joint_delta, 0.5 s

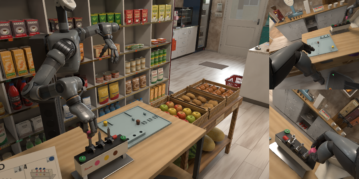R joints -38 33 58 115 46 -75 14, 200 -706 1077, 1 -1 -100, 66 -75 1, 15, tips 17 31 123, 25 63 124, 6 63 124, -14 43 57. L joints 79 64 -59 127 -81 64 -136, 319 -31 1220, -36 -12 -92, -69 69 19, 96, tips 17 13 122, 29 -106 123, 6 -107 125, -18 -107 121. Torso joints 782. Base. Camera 263 -1511 1616, 16 90 -40, 99 -17 0

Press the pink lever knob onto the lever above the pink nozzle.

R504499488484497506496485t506541479i498477491m500478489r500500500 L506489497492498503504500 T499 B500500500
